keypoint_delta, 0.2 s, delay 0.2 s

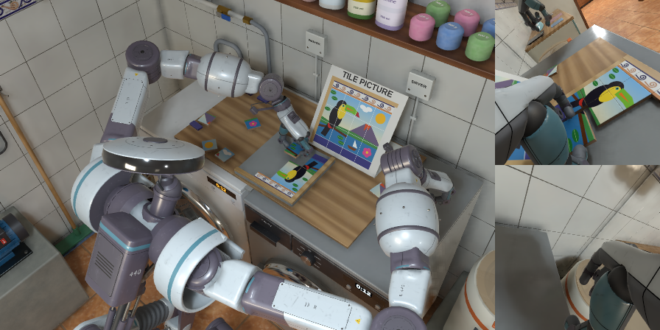R 435 1165 893, 1 100 0, 99 -1 12, 37, tips 23 18 142, 23 97 143, 9 54 93. L 70 1261 1238, 0 100 -1, -75 0 66, 30, tips 24 -23 135, 25 -93 135, 9 -56 79. Base. Camera 1314, -6 73 68, 100 8 0

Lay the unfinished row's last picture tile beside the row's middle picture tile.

R500500500495500500504500501t500500500i500500500m500500499 L500521496512500489490500510t500492498i501508498m500500500 B500500500
